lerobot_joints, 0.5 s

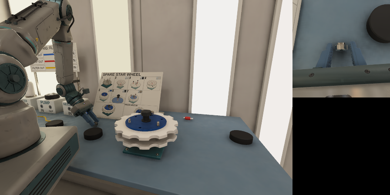R joints 6 47 14 120 -64 54 -14, 447 -91 884, -15 -61 -78, -97 23 1, 35. Torso joints 599. Base. Camera -269 -328 1172, 97 -5 -23, -6 -100 -2
{"j1.pos": 5.8, "j2.pos": 46.8, "j3.pos": 14.0, "j4.pos": 119.7, "j5.pos": -64.3, "j6.pos": 53.7, "j7.pos": -14.4, "grip.pos": 32, "t1.pos": 599.0, "forward.pos": 0.0, "left.pos": 0.0, "turn_left.pos": 0.0}

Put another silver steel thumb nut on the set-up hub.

{"j1.pos": 2.0, "j2.pos": 49.7, "j3.pos": 12.4, "j4.pos": 117.7, "j5.pos": -64.4, "j6.pos": 59.0, "j7.pos": -12.0, "grip.pos": 32, "t1.pos": 599.0, "forward.pos": 0.0, "left.pos": 0.0, "turn_left.pos": 0.0}
